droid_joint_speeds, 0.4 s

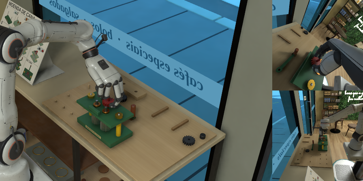R joints -18 4 109 -66 94 86, 530 6 159, 0 -1 -100, 9 -100 1, 36, tips 20 37 176, 33 93 178, 8 94 178, -14 61 79, -31 59 72. Torso joints 506. Base. Camera -379 -1063 1176, 58 58 -57, 73 -68 5

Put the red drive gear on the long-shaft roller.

[0.00, 0.00, 0.00, 0.00, 0.01, 0.00, 0.72, -0.003, -0.069, 0.018, 0.004, 0.032, 0.008, 0.001, 0.033, 0.011, 0.001, -0.003, 0.001, 0.000, 0.000, 0.000, 0.000, 0.000, 0.000, 0.000]
